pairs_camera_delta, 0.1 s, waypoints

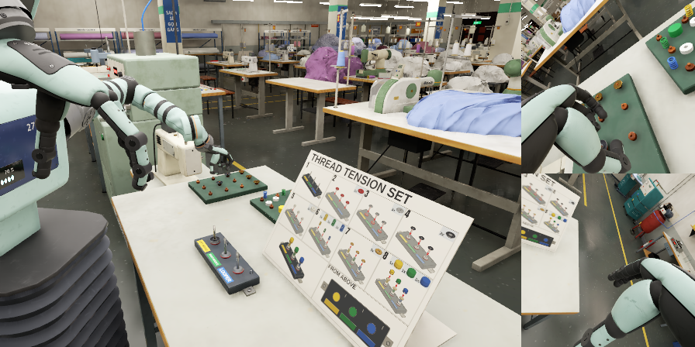R -153 -2 314, 1 93 37, 99 5 -14, 81, tips 13 -10 103, 18 89 104, 3 90 105. L -133 -2 1210, 6 94 33, -68 28 -68, 21, tips 13 -16 90, 14 -63 92, 5 -36 62. Base. Camera 1336, -1 -93 -37

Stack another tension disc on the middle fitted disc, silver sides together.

R: position x=+0 y=+0 z=+0 rotation rx=-0.1 ry=+0.0 rz=+0.1 | L: position x=-20 y=+1 z=+73 rotation rx=+3.1 ry=-6.1 rz=-0.1 grip=+1 thumb thumb_x=+0 thumb_y=+0 thumb_z=+0 index index_x=+0 index_y=+0 index_z=+0 middle middle_x=+0 middle_y=+0 middle_z=-1 | base forward=+0 left=+0 turn_left=+0.0
